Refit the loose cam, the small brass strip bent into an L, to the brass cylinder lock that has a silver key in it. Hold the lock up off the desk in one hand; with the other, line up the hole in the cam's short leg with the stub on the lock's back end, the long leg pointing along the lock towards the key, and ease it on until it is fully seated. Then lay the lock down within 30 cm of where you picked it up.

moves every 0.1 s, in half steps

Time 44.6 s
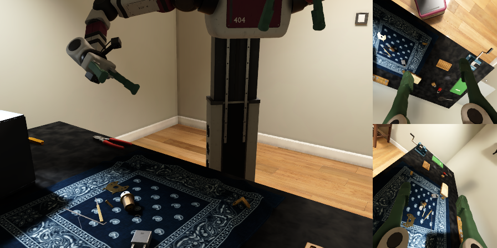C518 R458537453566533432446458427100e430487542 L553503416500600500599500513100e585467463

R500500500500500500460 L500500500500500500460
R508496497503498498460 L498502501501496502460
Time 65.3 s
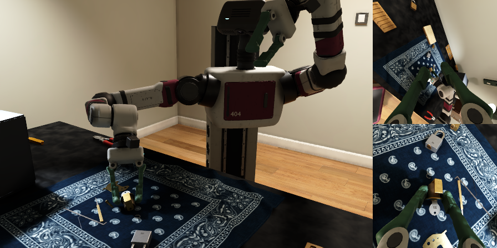C518 R464602418510579439401500485037e431564504 L536517420448565444449424460028e594532463

hold
hold
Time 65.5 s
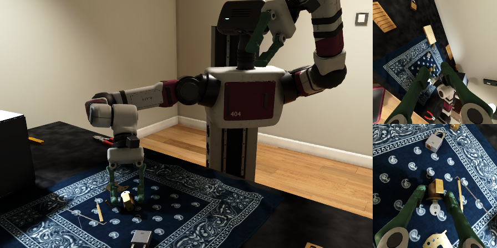C518 R464602418510579439401500485043e431564504 L536517420448565444449424460028e594532463

R501496502
R500490504
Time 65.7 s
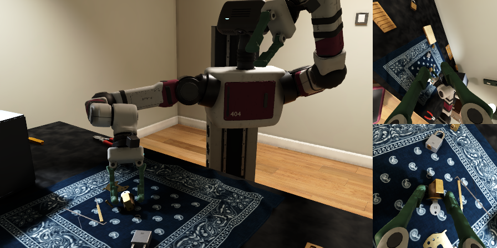C518 R464601418510579439401500485043e431563504 L536517420448565444449424460028e594532463

R500476507
R497462511
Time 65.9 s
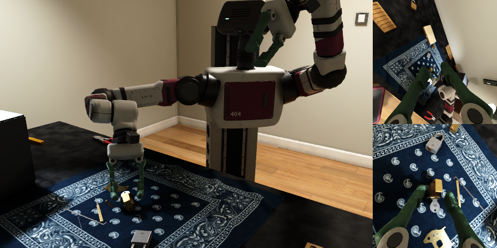C518 R464598419510579439401500485043e431560504 L536517420448565444449424460028e594532463

R504450510
R514440503
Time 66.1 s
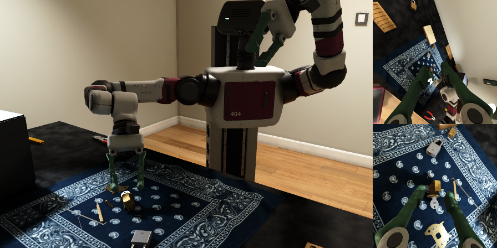C518 R465592420509579439401500485043e430554505 L536517420448565444449424460028e594532463

R518436496
R517444494
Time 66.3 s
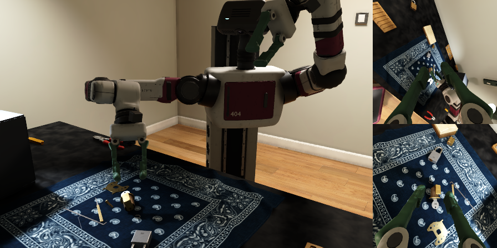C518 R467585419509579439401500485043e431551503 L536517420448565444449424460028e594532463

R511462495
R504482500
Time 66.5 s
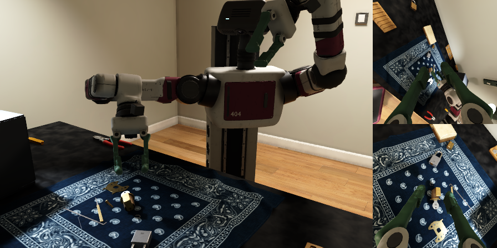C518 R468582419510579439401500485043e431551502 L536517420448565444449424460028e594532463

hold
hold
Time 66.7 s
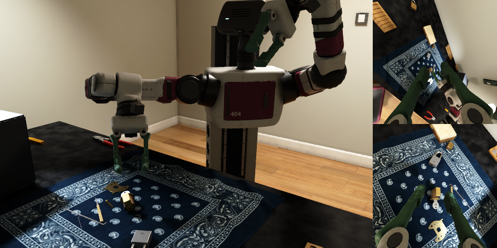C518 R468582419510579439401500485043e431550502 L536517420448565444449424460028e594532463

hold
hold
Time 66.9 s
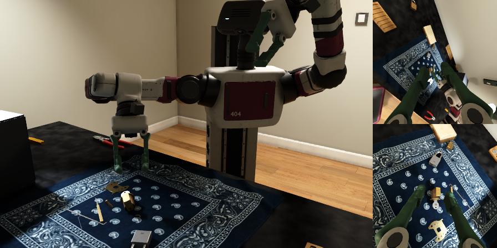C518 R468582419510579439401500485043e431550502 L536517420448565444449424460028e594532463

hold
hold
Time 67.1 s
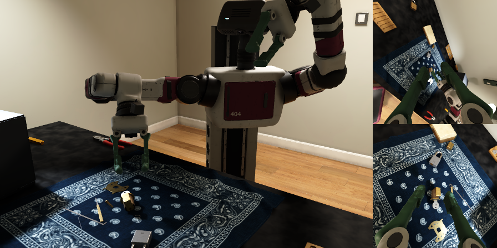C518 R468582419510579439401500485043e431550502 L536517420448565444449424460028e594532463

hold
hold
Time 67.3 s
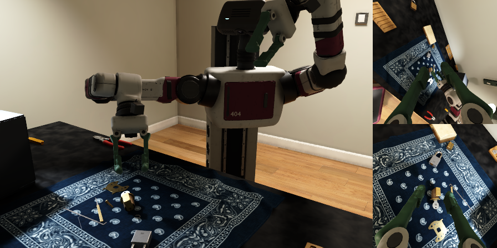C518 R468582419510579439401500485043e431550502 L536517420448565444449424460028e594532463

done
